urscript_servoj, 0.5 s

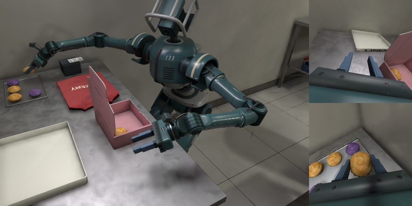R joints 81 77 -78 71 -123 50 40, 563 -677 932, 63 -45 -63, -59 -81 -1, 57. L joints 57 76 -49 100 -70 33 -27, 576 324 1004, 77 -55 -33, -58 -81 1, 45. Torso joints 284. Base. Camera 978 815 1596, -59 -59 -55, -71 70 1
servoj([1.4174, 1.3484, -1.3577, 1.2346, -2.1415, 0.8657, 0.6984]) # right
rq_move(122) # right
servoj([1.0010, 1.3219, -0.8549, 1.7461, -1.2143, 0.5755, -0.4746]) # left
rq_move(151) # left
set_torso([0.284])
set_base([0.000, 0.000, 0.0000])

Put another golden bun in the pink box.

servoj([1.4297, 1.3520, -1.3502, 1.2596, -2.1454, 0.8979, 0.6982]) # right
servoj([0.9999, 1.3225, -0.8544, 1.7463, -1.2126, 0.5750, -0.4762]) # left
